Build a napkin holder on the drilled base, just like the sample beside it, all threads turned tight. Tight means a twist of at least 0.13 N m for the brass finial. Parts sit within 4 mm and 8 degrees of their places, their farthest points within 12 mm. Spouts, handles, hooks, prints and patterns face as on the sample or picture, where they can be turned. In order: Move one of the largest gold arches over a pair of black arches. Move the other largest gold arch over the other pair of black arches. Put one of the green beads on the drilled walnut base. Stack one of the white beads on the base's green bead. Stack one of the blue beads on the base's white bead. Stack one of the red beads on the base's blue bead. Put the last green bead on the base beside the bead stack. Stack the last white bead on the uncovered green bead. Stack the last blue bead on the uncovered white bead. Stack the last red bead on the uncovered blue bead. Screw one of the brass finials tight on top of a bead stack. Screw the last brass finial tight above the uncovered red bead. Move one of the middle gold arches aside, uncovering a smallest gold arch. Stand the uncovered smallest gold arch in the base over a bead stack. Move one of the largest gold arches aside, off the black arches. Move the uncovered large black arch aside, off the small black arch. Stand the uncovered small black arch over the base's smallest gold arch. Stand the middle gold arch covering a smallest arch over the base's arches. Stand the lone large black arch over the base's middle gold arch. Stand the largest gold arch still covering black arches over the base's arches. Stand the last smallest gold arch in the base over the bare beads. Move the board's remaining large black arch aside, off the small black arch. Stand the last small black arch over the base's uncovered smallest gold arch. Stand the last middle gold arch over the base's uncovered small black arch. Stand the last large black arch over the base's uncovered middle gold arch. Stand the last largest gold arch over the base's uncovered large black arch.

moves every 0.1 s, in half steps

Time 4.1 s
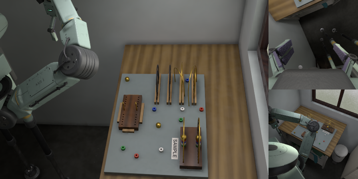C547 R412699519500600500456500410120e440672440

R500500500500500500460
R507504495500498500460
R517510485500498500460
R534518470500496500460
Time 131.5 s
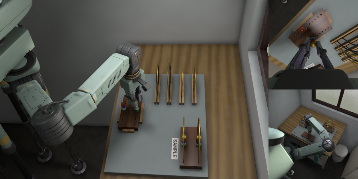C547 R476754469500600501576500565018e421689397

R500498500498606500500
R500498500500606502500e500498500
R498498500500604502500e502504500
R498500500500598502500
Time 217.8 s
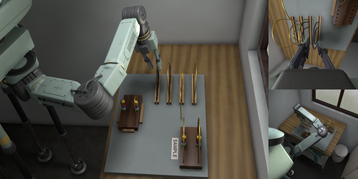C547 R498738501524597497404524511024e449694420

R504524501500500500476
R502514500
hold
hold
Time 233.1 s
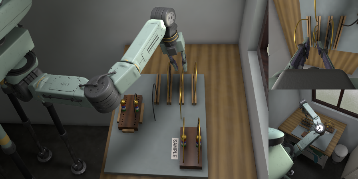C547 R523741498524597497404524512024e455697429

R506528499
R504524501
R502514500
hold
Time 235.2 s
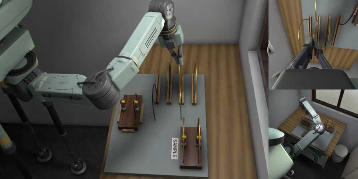C547 R522731498524597497404524513002e454694429

R467404492502508500500
R462406487502510500500
R456420475502510500500
R446434463502508500500
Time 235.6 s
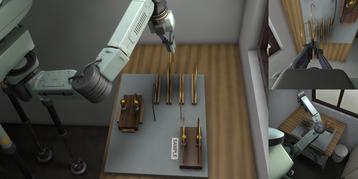C547 R514711495524597497405524520002e449683428

R436458451502506500500
R429484444
R426512441500498502500e454518430
R427536445497494504500e456534431
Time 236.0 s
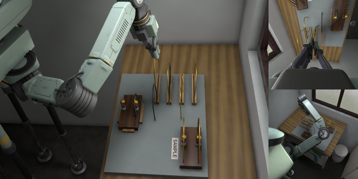C547 R498707483525597498406525522002e439683414

R432556450497492504500e454536434
R435570455498490502500e437522435
R442576464498490502500e439520444
R444584471498490502500e452536452
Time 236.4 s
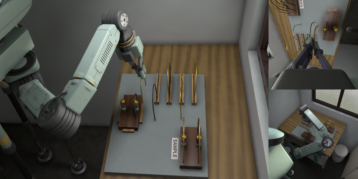C547 R483723473525597497404525514002e427688400

R455580479498492502500
R467568483
R478552490500498502500
R489532496
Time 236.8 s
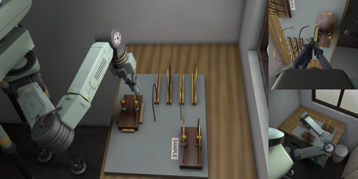C547 R476737470524597497404524511002e420696394

R498518500
hold
hold
hold
R496500499500504500500
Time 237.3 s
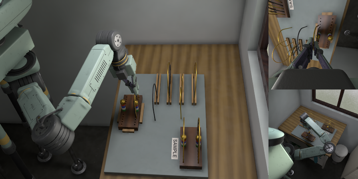C547 R476738470524597497404524511002e420697393

R494502499500506500500
R494502497
R496504497
R498506500
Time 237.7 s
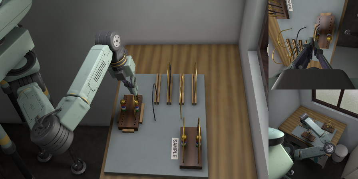C547 R475738470524597497404524513002e420697393

R500506500
R500506500
R500508500
hold
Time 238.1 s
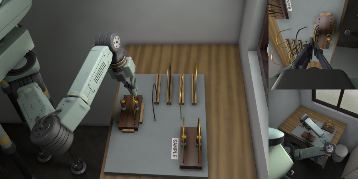C547 R475740470524597497404524513002e420698393

R500504500
hold
hold
R500510500
R500516500
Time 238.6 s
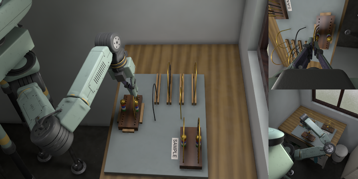C547 R475740470524597497404524513002e420698393

R500520500
R500524500
R500526500
R500524500
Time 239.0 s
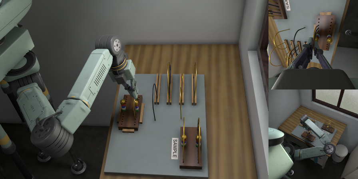C547 R475743470525597497404525513002e419700392

hold
hold
R500508500
R500502500500500502510
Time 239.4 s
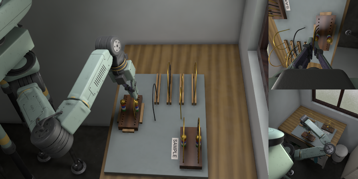C547 R475744470525597497404525513002e419700392

R500502500500500502508
R500500500
hold
R500496502
